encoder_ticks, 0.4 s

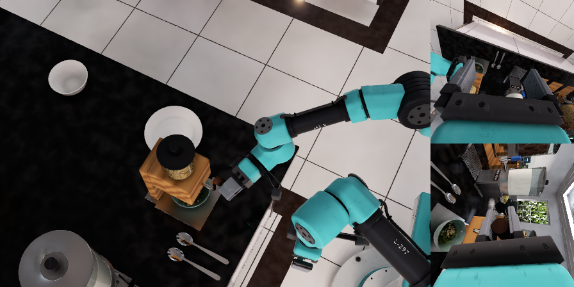R joints -18 39 80 78 32 -23, 724 72 285, 50 83 -24, 5 25 97, 23. L joints -30 12 80 -17 98 29, 493 195 490, 0 0 -100, 0 100 0, 94. Camera 554 505 1648, 16 -38 -91, -95 -32 -4
1845,2493,2958,2933,2412,1781,23,1705,2182,2964,1850,3160,2382,94

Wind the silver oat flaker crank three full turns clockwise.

1910,2460,3015,2945,2459,1725,19,1704,2182,2964,1850,3160,2382,94
